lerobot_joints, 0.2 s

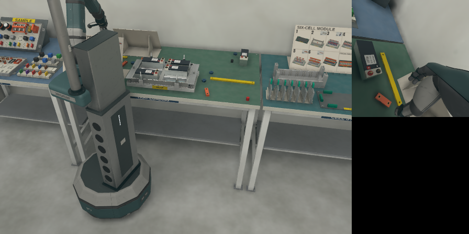R joints 67 17 120 9 -23, 258 -461 1028, -22 -7 -97, 65 -75 -9, 70, tips 15 4 124, 21 89 125, 4 89 125. Torso joints 683. Base. Camera -1164 1079 1947, 39 -68 -63, -87 -49 -1
{"j1.pos": 66.9, "j2.pos": 17.1, "j3.pos": 120.2, "j4.pos": 9.0, "j5.pos": -22.6, "grip.pos": 73, "thumb_x.pos": 15.2, "thumb_y.pos": 4.1, "thumb_z.pos": 124.2, "index_x.pos": 21.3, "index_y.pos": 89.4, "index_z.pos": 125.4, "middle_x.pos": 3.9, "middle_y.pos": 89.4, "middle_z.pos": 125.1, "t1.pos": 682.5, "forward.pos": 0.0, "left.pos": 0.0, "turn_left.pos": 0.0}

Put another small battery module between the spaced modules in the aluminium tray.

{"j1.pos": 64.0, "j2.pos": 20.6, "j3.pos": 114.3, "j4.pos": 18.8, "j5.pos": -35.3, "grip.pos": 74, "thumb_x.pos": 15.3, "thumb_y.pos": 3.7, "thumb_z.pos": 124.2, "index_x.pos": 21.3, "index_y.pos": 89.8, "index_z.pos": 125.3, "middle_x.pos": 3.9, "middle_y.pos": 89.6, "middle_z.pos": 125.1, "t1.pos": 682.5, "forward.pos": 0.1, "left.pos": 0.0, "turn_left.pos": 0.0}
